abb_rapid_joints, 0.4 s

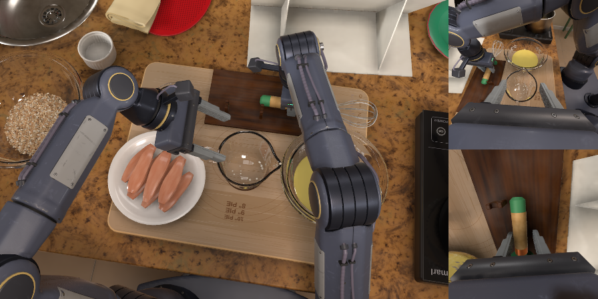R joints -30 54 -22 58 -6 78 110, 589 -73 958, 0 -8 -100, 100 -4 0, 40. L joints -9 6 2 94 28 74 96, 405 69 1156, 2 -74 -67, -100 -3 0, 70. Torso joints 470. Base. Camera 119 3 1914, 33 7 -94, 14 -99 -2
T_ROB_R: MoveAbsJ [-30.3,53.8,-21.9,57.6,-6.4,77.7,109.7], vmax, fine, tool0;
T_ROB_R: g_MoveTo 39.8;
T_ROB_L: MoveAbsJ [-9.0,6.3,2.4,94.1,28.0,74.1,96.4], vmax, fine, tool0;
T_ROB_L: g_MoveTo 70.4;
Set_torso [469.8];
Set_base [0.0,0.0,0.0];

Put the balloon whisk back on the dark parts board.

T_ROB_R: MoveAbsJ [-30.2,53.5,-21.7,57.0,-6.1,78.5,109.5], vmax, fine, tool0;
T_ROB_R: g_MoveTo 40.4;
Set_base [0.1,0.0,0.0];
